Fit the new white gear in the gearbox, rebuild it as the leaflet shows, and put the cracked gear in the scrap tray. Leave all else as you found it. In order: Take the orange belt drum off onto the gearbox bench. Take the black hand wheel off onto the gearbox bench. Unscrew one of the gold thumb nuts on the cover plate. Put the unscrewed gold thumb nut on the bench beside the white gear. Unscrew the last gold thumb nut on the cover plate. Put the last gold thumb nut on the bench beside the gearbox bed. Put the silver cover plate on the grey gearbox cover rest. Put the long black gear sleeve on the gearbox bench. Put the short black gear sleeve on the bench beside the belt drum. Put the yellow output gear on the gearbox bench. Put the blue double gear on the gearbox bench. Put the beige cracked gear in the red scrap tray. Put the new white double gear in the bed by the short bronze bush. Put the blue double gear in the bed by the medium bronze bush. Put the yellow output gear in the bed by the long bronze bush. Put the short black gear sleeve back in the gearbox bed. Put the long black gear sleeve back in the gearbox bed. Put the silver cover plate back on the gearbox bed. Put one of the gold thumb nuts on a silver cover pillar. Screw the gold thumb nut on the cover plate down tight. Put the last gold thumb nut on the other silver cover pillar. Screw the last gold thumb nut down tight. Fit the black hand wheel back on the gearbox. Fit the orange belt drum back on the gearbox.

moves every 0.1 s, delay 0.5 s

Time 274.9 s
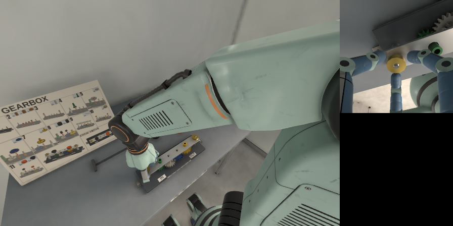C543 R474620303502600499596498472037t500473647i523513646m477513647e535507269

R500500500499444500500
R500500500499445500500
R500500500499445501500
R500500500499444501500
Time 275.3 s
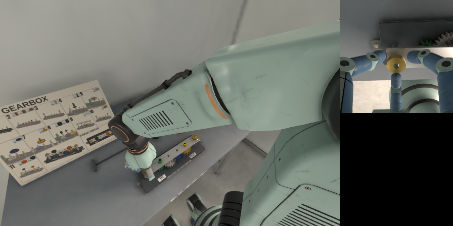C543 R473620303502600499599499516037t500473647i523514646m477513647e535507269

R500500500499445501500
R500500500499445501500
R500500501499444500500
R500500500499444500500
